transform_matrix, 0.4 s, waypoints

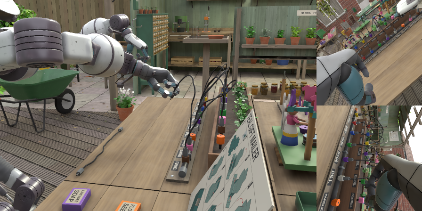R 831 161 187, 73 -33 -59, 49 86 13, 0, tips 22 43 132, 28 69 134, 8 56 79. L 552 571 235, -1 0 -100, -99 17 1, 9, tips 24 -37 133, 26 -80 135, 9 -54 93. Base. Camera 1052 -1026 499, -23 93 -28, 97 23 -1
right matrix: -0.470 0.490 0.734 0.831 0.383 0.862 -0.331 0.161 -0.795 0.125 -0.593 0.187; gripper: 0.000; thumb: 0.022 0.043 0.132; index: 0.028 0.069 0.134; middle: 0.008 0.056 0.079
left matrix: -0.165 -0.986 -0.010 0.552 -0.986 0.165 -0.003 0.571 0.005 0.009 -1.000 0.235; gripper: 0.009; thumb: 0.024 -0.037 0.133; index: 0.026 -0.080 0.135; middle: 0.009 -0.054 0.093
base: 0.000 0.000 0.000

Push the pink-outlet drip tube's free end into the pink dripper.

right matrix: -0.176 0.401 0.899 0.971 0.279 0.896 -0.345 0.110 -0.944 0.190 -0.270 0.191; thumb: 0.030 0.070 0.116; index: 0.033 0.045 0.118; middle: 0.009 0.056 0.078
left matrix: -0.167 -0.986 -0.010 0.553 -0.986 0.167 -0.001 0.571 0.003 0.009 -1.000 0.235; index: 0.026 -0.079 0.135
